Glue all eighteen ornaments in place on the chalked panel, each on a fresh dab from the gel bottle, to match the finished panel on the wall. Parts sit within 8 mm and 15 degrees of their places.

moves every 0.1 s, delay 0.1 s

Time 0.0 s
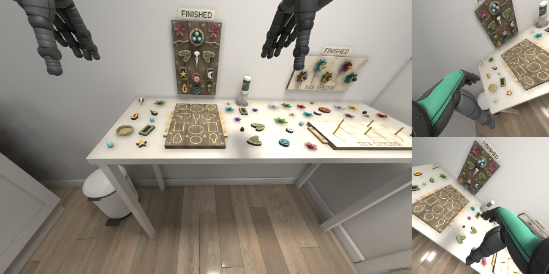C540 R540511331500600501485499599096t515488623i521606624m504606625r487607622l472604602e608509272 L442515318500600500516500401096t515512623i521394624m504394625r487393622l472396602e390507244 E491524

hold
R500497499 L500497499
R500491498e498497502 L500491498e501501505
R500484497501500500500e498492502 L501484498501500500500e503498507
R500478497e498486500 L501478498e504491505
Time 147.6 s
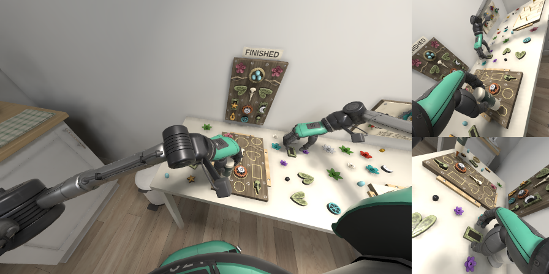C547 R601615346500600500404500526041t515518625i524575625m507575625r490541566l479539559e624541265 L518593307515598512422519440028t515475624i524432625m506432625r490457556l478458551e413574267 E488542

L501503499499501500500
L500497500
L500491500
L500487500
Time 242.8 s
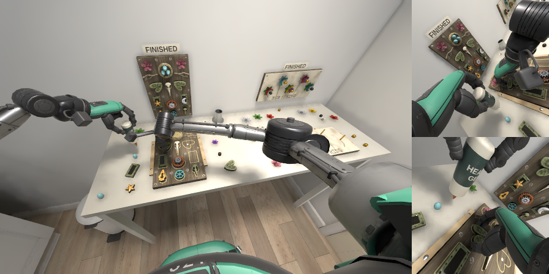C547 R456617348499600500456500590042t516517625i524575626m506574625r491540563l479539557e551562307 L429585341509598516455518413028t515475624i524432625m506432625r490457556l478458551e381556237 E488542

hold
hold
Rr500500501
hold
hold
hold
R500500500
Rt499502500
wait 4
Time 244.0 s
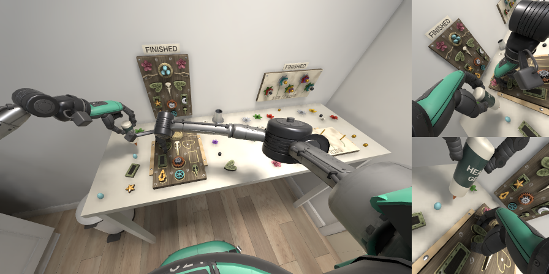C547 R456616348499600500456500590042t515517625i524575626m506574625r491540564l479539557e551562307 L429585341509598516455518413028t515475624i524432625m506432625r490457556l478458551e381556237 E488542

hold
R501499499
hold
R500499500 Lt502491498m499505498
Rt500502499
hold
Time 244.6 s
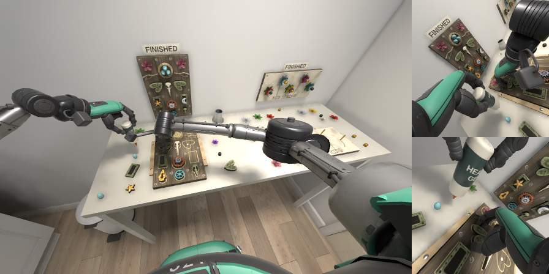C547 R456616348500600500456500590042t515517625i524575626m506575626r491540564l479539557e551562307 L429585341509598516455518413028t516475624i524432625m506432625r490457556l478458551e381556237 E488542

hold
hold
hold
Rt500501500i500499500m500500499
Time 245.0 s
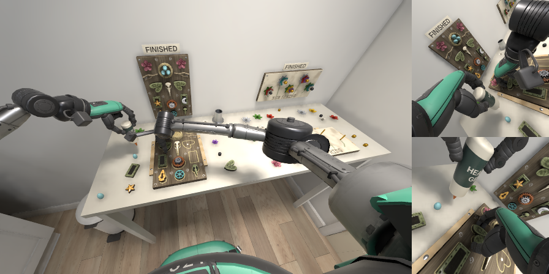C547 R456616348499600500456500590042t515517624i524574626m506575626r491540564l479539557e551562307 L429585341509598516455518413028t517475624i524432625m505432625r490457556l478458551e381556237 E488542

Rt500499500i500501500m500501500 Lt499491498m500504499
Rt500498500i500502500m500502500
Rt500498500i500503500m500502500
Rt500497500i500504500m500503500
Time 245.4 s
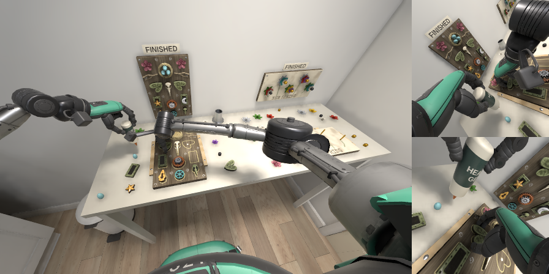C547 R456616348499600500456500590045t515516624i524576626m506576625r491540564l479539557e551562307 L429585341509598516455518413028t516475624i524432625m505432625r490457556l478458551e381556237 E488542

Rt500499500m500503500r500500501l500500501
Ri500501500m500502500
Rr500500502l500500502
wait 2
R501494500 L505500498
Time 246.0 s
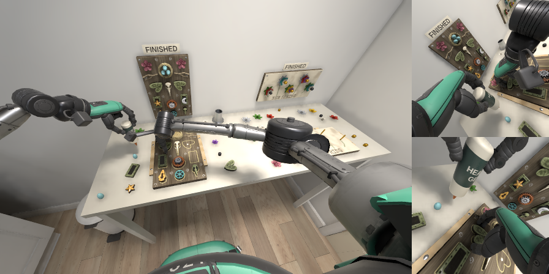C547 R456616348499600500456500590049t515515624i524579626m507579625r491540566l478539559e551562307 L429585341509598516455518413028t515475624i524432625m505432625r490457556l478458551e381556237 E488542

R504487499t500498500i500502500m500502500 L512500494
R517485494500498500500 L522499489
R532487490500495500500e537493502 L531499485
R543492488500493500500e548493498 L539500482
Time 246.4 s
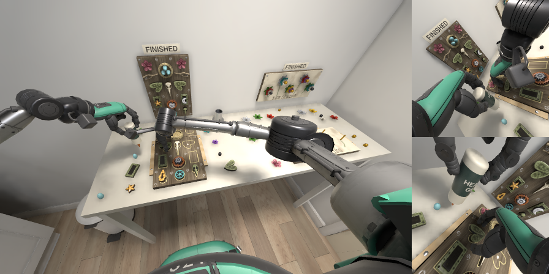C547 R459612347500600500455500589052t515513624i524580626m507581625r491540566l478539560e555561308 L434585339509598516455518413028t515475624i524432625m505432625r490457556l478458551e381557236 E488542

R548497486500493500500e552495493 L542502480
R550500485500493500500e554495488 L539504481
R550501485499492500500 L532508484
R549500485499492500500 L520510490
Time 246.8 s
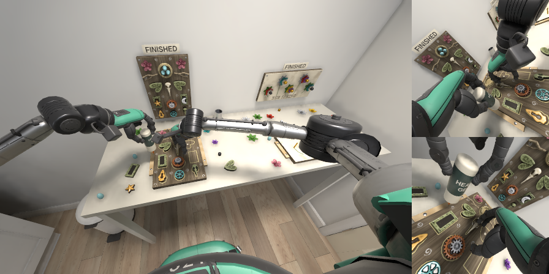C547 R479610341499600501446499584053t515513624i524581626m507581625r491540566l478539560e577559306 L451586331508598517455518413028t515475624i524432625m505432625r490457556l478458551e382560238 E488542

R549500485499492500500 L510511495
R549500485499492499500 L504510498
R549500486500493499500 L501508499
R549502486500493500500
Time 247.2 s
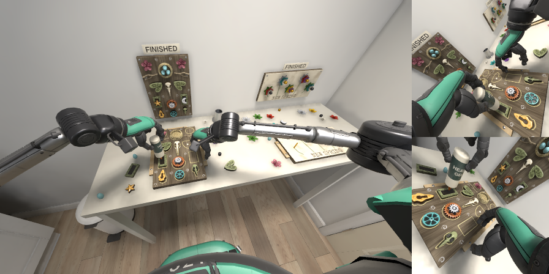C547 R503610334500600500436500576053t515513624i524581626m507581625r491540566l478539560e604553292 L457591329508598516455518413028t515475624i524432625m505432625r490457556l478458551e384563239 E488542

R548503486499492500500 L500500500
R545507487499492500500 L500494500
R540510488499494500500 L500489500t499491498m501504499
R528510492500496500500 L500486500
